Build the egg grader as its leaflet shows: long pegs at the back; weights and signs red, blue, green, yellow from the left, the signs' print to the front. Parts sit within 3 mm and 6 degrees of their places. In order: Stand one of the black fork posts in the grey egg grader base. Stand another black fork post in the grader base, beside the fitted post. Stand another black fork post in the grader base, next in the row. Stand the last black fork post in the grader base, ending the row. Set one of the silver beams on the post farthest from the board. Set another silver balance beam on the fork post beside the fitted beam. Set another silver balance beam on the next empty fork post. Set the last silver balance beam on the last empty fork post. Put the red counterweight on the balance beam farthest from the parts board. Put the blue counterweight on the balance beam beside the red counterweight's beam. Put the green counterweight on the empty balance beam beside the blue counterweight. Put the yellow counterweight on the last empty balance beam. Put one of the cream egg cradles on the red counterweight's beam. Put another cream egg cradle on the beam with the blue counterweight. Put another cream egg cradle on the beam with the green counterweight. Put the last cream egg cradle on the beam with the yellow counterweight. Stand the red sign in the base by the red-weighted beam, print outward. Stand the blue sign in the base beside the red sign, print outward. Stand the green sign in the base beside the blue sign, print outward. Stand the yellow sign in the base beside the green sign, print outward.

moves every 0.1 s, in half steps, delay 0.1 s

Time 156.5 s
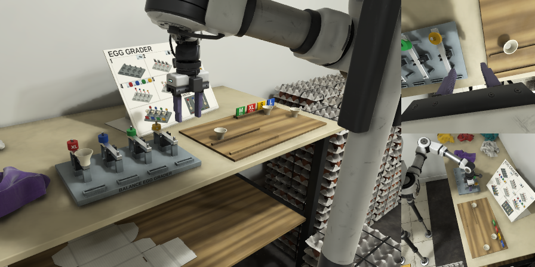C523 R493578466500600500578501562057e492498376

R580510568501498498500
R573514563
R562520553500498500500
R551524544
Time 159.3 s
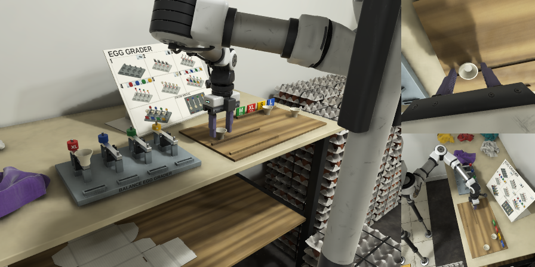C523 R515598485500600500577500564057e489507405

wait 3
R500500500500500500492
hold
hold
R496480498
R491460492
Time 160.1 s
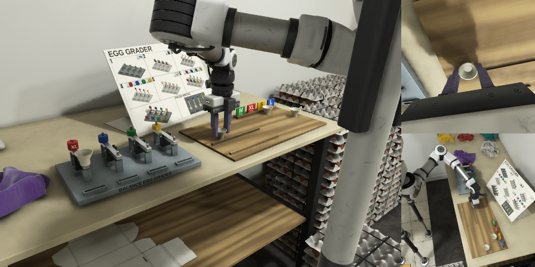C523 R515598485500600500577500564040e489508405

R469446471
R446448450
R426456435501502498500e503482408
R418466427
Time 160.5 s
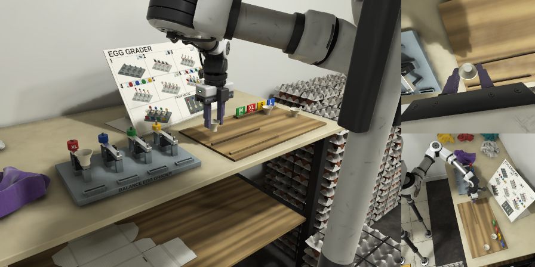C523 R507588478500600500577500563040e489502397

R415474426500502500500
R413476425497502501500
R413476425
R414476423500502500500
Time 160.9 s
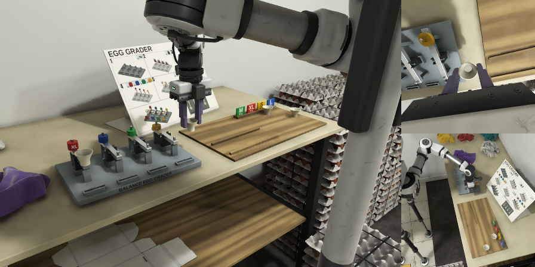C523 R490582463500600500578500562040e491499378

R416476424500504500500
R416476424
R415476426
R415478426500502500500
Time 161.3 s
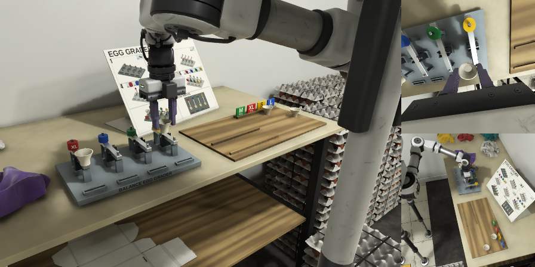C523 R473577448500600500580500561040e496498365

R418480427
R425484432500502500500
R434492441
R443502451499502502500
